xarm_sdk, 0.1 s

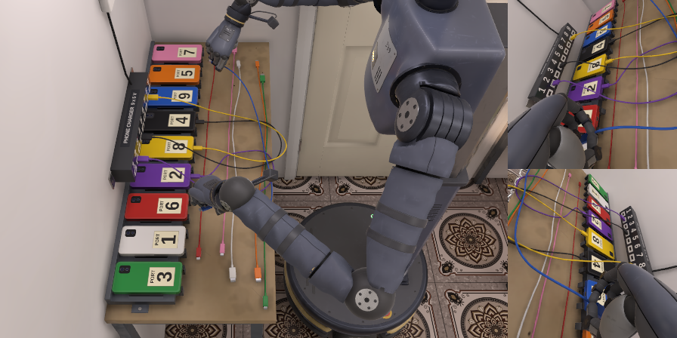R 497 -289 120, 23 -10 -97, 41 91 0, 0, tips 18 40 107, 20 53 108, 7 46 62, -10 43 55, -22 42 50. L 482 196 119, 9 4 -99, -59 80 -2, 0, tips 18 -41 106, 19 -53 107, 6 -45 63, -10 -43 56, -22 -42 51. Base. Camera 368 805 1144, 2 -58 -82, -100 -3 0
right.set_servo_cartesian([496.5, -289.3, 119.6, -180.0, 14.6, 155.6])
right.set_gripper_position(0)
right.move_thumb(17.8, 40.5, 107.3)
right.move_index(19.8, 53.0, 108.4)
right.move_middle(6.8, 45.6, 61.9)
right.move_ring(-9.8, 43.2, 55.1)
right.move_little(-21.8, 42.1, 50.0)
left.set_servo_cartesian([482.5, 195.8, 118.6, -178.9, 5.7, -143.5])
left.set_gripper_position(0)
left.move_thumb(18.3, -40.9, 106.1)
left.move_index(19.1, -53.2, 107.3)
left.move_middle(6.3, -44.7, 62.9)
left.move_ring(-10.4, -43.0, 55.8)
left.move_little(-22.1, -42.0, 50.9)
base.move(0.0, 0.0, 0.0)

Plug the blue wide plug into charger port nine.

right.set_servo_cartesian([529.2, -259.7, 121.5, -180.3, 14.8, 162.8])
right.move_thumb(20.8, 58.5, 94.2)
right.move_index(22.8, 36.0, 96.4)
right.move_middle(6.8, 45.7, 61.9)
right.move_ring(-10.0, 43.0, 55.5)
right.move_little(-21.8, 42.1, 51.1)
left.set_servo_cartesian([517.4, 159.3, 124.6, -178.5, 5.4, -151.7])
left.move_thumb(21.2, -61.1, 91.5)
left.move_index(23.5, -34.6, 93.5)
left.move_middle(6.3, -44.0, 63.5)
left.move_ring(-10.6, -43.3, 55.6)
left.move_little(-21.5, -41.4, 51.0)
base.move(-0.1, 0.0, 0.0)
